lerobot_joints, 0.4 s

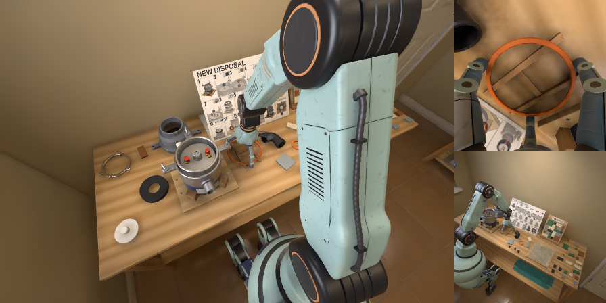R joints 9 21 118 3 30 -124, 395 -66 14, 1 0 -100, -38 93 0, 142, tips 0 -81 147, 70 40 146, -70 41 146. Torso joints 180. Base. Camera 42 180 637, 50 -23 -83, -42 -91 0
{"j1.pos": 8.9, "j2.pos": 20.8, "j3.pos": 118.1, "j4.pos": 3.4, "j5.pos": 29.9, "j6.pos": -124.0, "grip.pos": 100, "thumb_x.pos": 0.0, "thumb_y.pos": -80.8, "thumb_z.pos": 146.6, "index_x.pos": 70.2, "index_y.pos": 40.3, "index_z.pos": 146.2, "middle_x.pos": -70.5, "middle_y.pos": 40.9, "middle_z.pos": 146.0, "t1.pos": 180.0, "forward.pos": 0.0, "left.pos": 0.0, "turn_left.pos": 0.0}

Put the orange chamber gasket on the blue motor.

{"j1.pos": 7.8, "j2.pos": 18.2, "j3.pos": 115.5, "j4.pos": 2.6, "j5.pos": 35.1, "j6.pos": -122.4, "grip.pos": 100, "thumb_x.pos": 0.0, "thumb_y.pos": -80.5, "thumb_z.pos": 146.5, "index_x.pos": 70.0, "index_y.pos": 40.0, "index_z.pos": 146.3, "middle_x.pos": -69.8, "middle_y.pos": 40.6, "middle_z.pos": 146.2, "t1.pos": 180.0, "forward.pos": 0.0, "left.pos": 0.0, "turn_left.pos": 0.0}
